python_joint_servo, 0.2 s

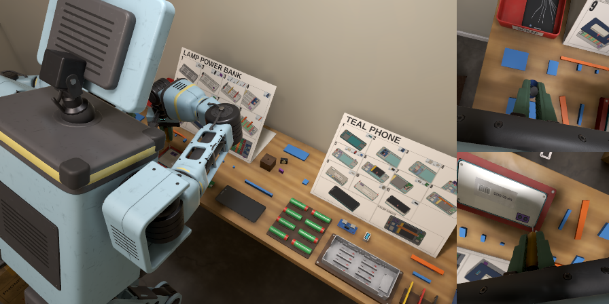R joints 105 -7 -100 78 87 -79 -128, 424 118 88, 0 0 -100, -55 83 1, 13. L joints 58 69 -55 130 46 -75 59, 433 318 86, 43 0 -90, 0 -100 0, 10. Torso joints 454. Base. Camera -218 -632 1075, 54 40 -75, 59 -81 -1
right.servo_j([1.835, -0.126, -1.751, 1.353, 1.516, -1.382, -2.236])
right.gripper.move(0.013)
left.servo_j([1.018, 1.210, -0.962, 2.269, 0.802, -1.308, 1.024])
left.gripper.move(0.010)
torso.move(0.454)
base.move(0.000, 0.000, 0.000)

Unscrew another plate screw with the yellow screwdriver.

right.servo_j([1.840, -0.123, -1.759, 1.362, 1.514, -1.369, -2.342])
right.gripper.move(0.000)
left.servo_j([1.021, 1.211, -0.960, 2.270, 0.804, -1.309, 1.023])
left.gripper.move(0.000)
